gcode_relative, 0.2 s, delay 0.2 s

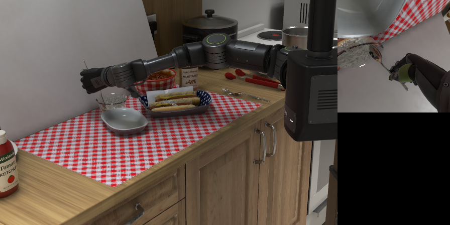R 659 -478 122, 6 -100 -4, 91 7 -41, 0, tips 15 43 113, 25 56 111, 9 56 114, -12 48 55, -26 46 51. Camera 566 1370 712, -8 -93 -36, -100 10 -2

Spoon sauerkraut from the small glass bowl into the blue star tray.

G91 G1 X2.3 Y1.0 Z-5.7 A-1.3 B5.9 C0.3 S0.0
